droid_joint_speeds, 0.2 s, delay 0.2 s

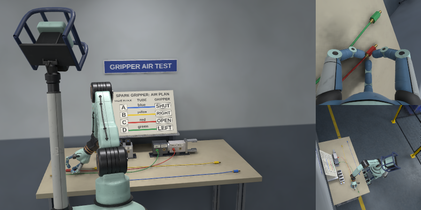R joints -5 35 112 -102 -41 95, 459 206 11, 13 66 -74, 91 22 35, 20, tips 0 -18 132, 16 9 132, -16 9 133. Torso joints 233. Base. Camera -1301 69 804, 95 -20 -24, -21 -98 0

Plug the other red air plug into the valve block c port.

[-0.01, 0.02, -0.01, 0.02, 0.01, -0.01, 0.96, 0.000, 0.013, -0.002, -0.017, -0.014, 0.000, 0.016, -0.004, 0.001, 0.000, 0.000, 0.000, 0.00]
